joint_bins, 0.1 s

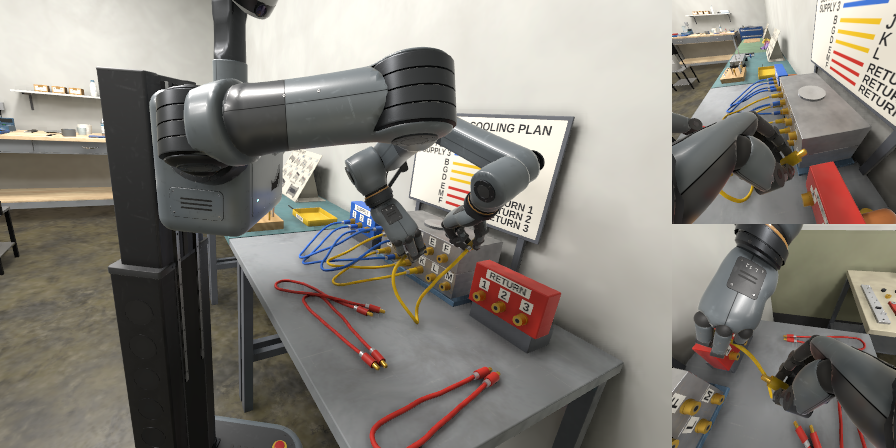R joints 98 35 -89 112 -116 88 -3, 456 59 1005, 36 45 -82, 45 -85 -27, 9, tips 16 34 123, 25 60 124, 6 60 125, -14 43 56. L joints 104 23 -106 59 -85 106 12, 594 80 1029, 45 28 -85, 65 -75 9, 9, tips 16 -36 122, 25 -62 124, 6 -61 124, -14 -43 56. Torso joints 685. Base. Camera 325 -668 1279, -7 95 -30, 99 9 8

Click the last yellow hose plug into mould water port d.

128 128 128 128 128 128 128 0 128 128 128 128 128 128 128 128 128 128 128 128 128 128 128 128 128 128 128 0 128 128 128 128 128 128 128 128 128 128 128 128 128 128 128 137
